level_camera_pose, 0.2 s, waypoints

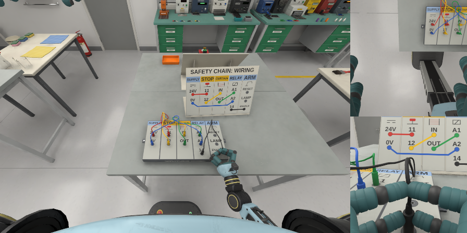R 221 601 264, -13 0 99, 99 -2 13, 0, tips 19 -6 108, 19 6 107, -19 11 108, -19 -11 108. L -271 58 343, 0 100 0, 100 0 0, 112, tips 19 66 131, 19 -66 131, -19 -66 131, -19 66 131. Base. Head 0 53. Camera 1526, 0 79 61, 100 0 0
R555650316487500599599498513000t500500500i500500500m500500500r500500500 L432514336500600500600500500112t500500500i500500500m500500500r500500500 B500500500 E500500

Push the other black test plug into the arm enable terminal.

R555651316487500599599498513000t500502496i500495494m500492493r500507494
